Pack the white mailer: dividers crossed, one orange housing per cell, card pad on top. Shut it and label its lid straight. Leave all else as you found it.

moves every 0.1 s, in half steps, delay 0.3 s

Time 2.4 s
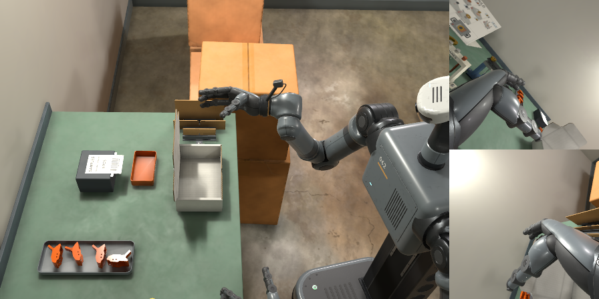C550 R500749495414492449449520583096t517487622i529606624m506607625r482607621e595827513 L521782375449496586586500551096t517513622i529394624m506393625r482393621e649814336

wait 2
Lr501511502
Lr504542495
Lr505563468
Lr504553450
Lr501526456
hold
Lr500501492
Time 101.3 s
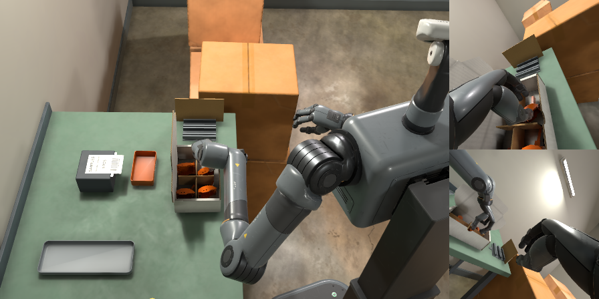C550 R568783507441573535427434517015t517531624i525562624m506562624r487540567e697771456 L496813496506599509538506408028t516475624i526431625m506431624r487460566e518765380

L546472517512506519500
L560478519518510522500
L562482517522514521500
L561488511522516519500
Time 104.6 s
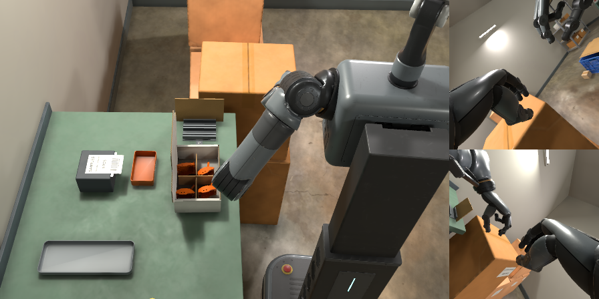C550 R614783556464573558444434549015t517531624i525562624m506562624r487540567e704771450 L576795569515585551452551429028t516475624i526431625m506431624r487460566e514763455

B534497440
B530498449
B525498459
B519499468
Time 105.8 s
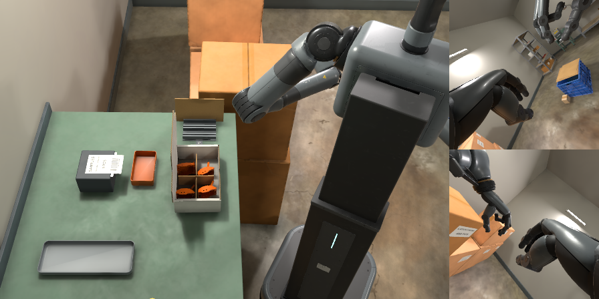C550 R657783575486573567463434565015t517531624i525562624m506562624r487540567e706771447 L625795600531585543431551449028t517475624i526431625m506431624r487460566e527763508

L498500502 B500499534
B500499539
B500499544
B500499548
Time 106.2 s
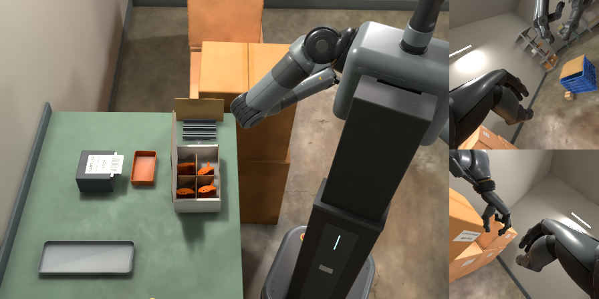C550 R650783578481573565459434562015t517531624i525562624m506562624r487540567e709771454 L616795600528585545435551444028t517475624i526431625m506431624r487460566e525763500

L500500500 B501499553
B501499558
R498500500 B500499563
R498500500 L498500498 B500499566
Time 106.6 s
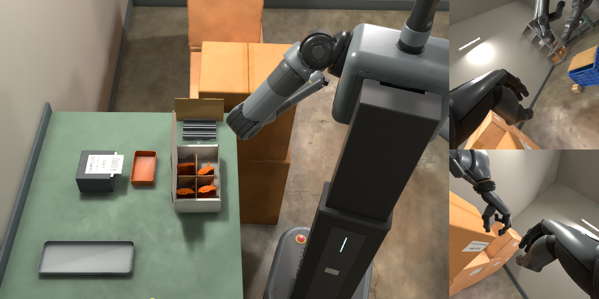C550 R636783581472573562450434556015t517531624i525562624m506562624r487540567e711771468 L599795599521585549444551435028t517475624i526431625m506431624r487460566e522763487

B501499569
B501499572
L500500502 B500499576
B500499579
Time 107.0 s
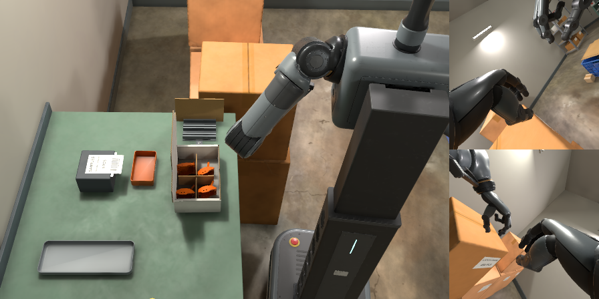C550 R615783583461573556441434546015t517531624i525562624m506562624r487540567e711771486 L576795593511585552457551426028t516475624i526431625m506431624r487460566e522763468

B501499581
B501499583
R498500500 L500500500500498500500 B501499584
B501499585
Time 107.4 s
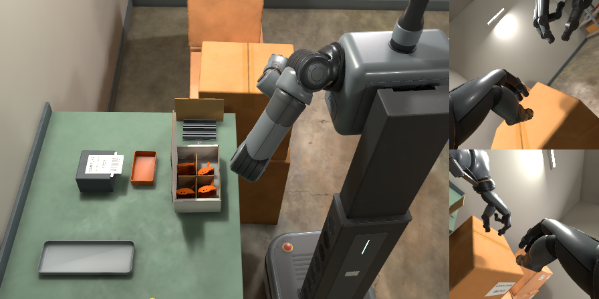C550 R591783580449573545432434531015t517531624i525562624m506562624r487540567e706771508 L551795580499585553475551418028t516475624i526431625m506431624r487460566e527763445

B501499586
B501499587
B501498586
B501498586
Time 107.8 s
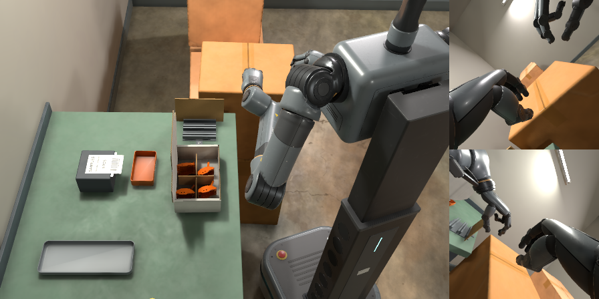C550 R566783570439573531426434512015t517531624i525562624m506562624r487540567e695771530 L527795560485585551498551414028t516475624i526431625m506431624r487460566e539763424

B501498584
B501498583
B501498582
B501498580
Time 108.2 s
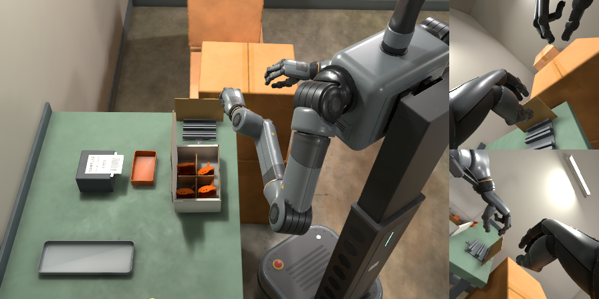C550 R544783553433573514426434493015t517531624i525562624m506562624r487540567e680771548 L509795534473585546520551417028t516475624i526431625m506431624r487460566e556763405

B501498578
B501498575
B502498570
B502498566
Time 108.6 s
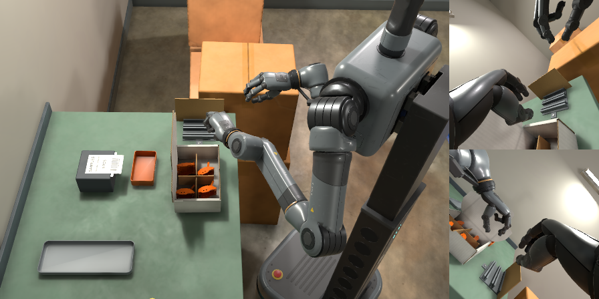C550 R528783533432573497429434475015t517531624i525562624m506562624r487540567e661771561 L498795505462585537540551424028t516475624i526431625m506431624r487460566e575763392

R502500502 B501498564
B501498560
B502498554
B503497549
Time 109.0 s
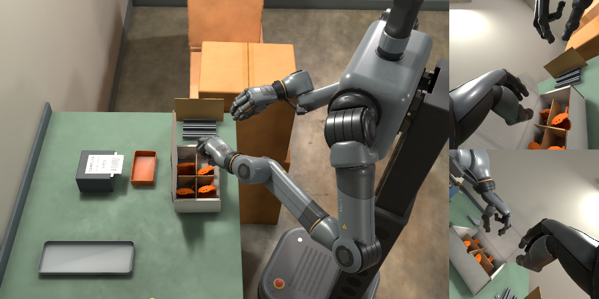C550 R518783512434573483436434461015t517531624i525562624m506562624r487540567e643771568 L495795479455585529555551434028t516475624i526431625m506431624r487460566e594763385

L500500502 B502497546
B502497542
B502497536
B502497529
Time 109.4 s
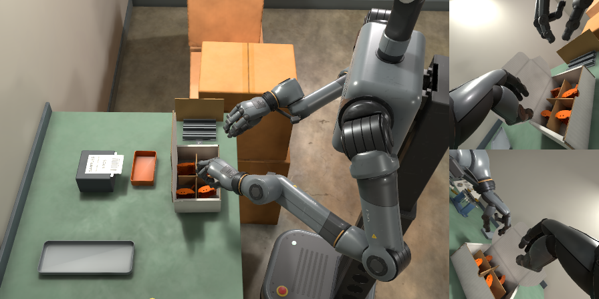C550 R514783496438573473444434451015t517531624i525562624m506562624r487540567e629771571 L497795460451585521565551444028t516475624i526431625m506431624r487460566e609763383

R500500502 L500500502 B501497524
B501497519
B502497513
L500500502500502500500 B502497507
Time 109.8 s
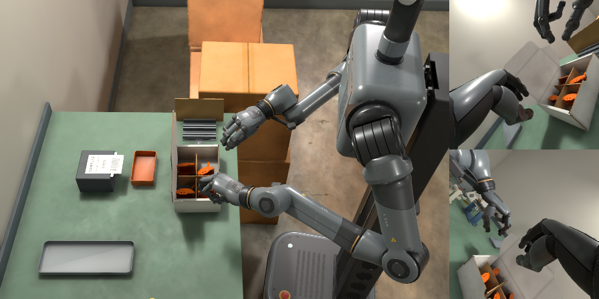C550 R513783485441573466449434445015t517531624i525562624m506562624r487540567e620771571 L499795447449585516570551451028t516475624i526431625m506431624r487460566e617763383

hold
hold
hold
hold
